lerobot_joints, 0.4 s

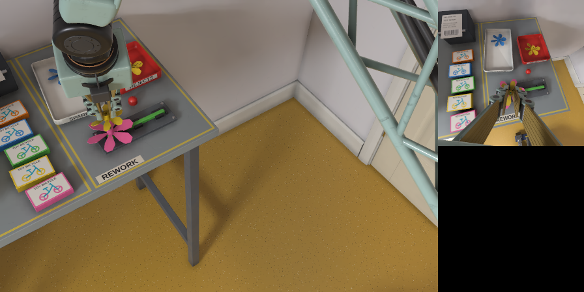R joints -14 43 110 -49 14 -101, 847 138 108, 33 -11 -94, -33 -95 0, 14. Torso joints 154. Camera 164 361 871, 48 -38 -79, -58 -81 3
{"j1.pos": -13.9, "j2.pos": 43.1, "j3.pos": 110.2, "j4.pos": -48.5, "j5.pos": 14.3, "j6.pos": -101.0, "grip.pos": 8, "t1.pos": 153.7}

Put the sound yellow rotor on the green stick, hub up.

{"j1.pos": -13.8, "j2.pos": 43.2, "j3.pos": 110.2, "j4.pos": -48.5, "j5.pos": 14.1, "j6.pos": -101.1, "grip.pos": 6, "t1.pos": 153.8}
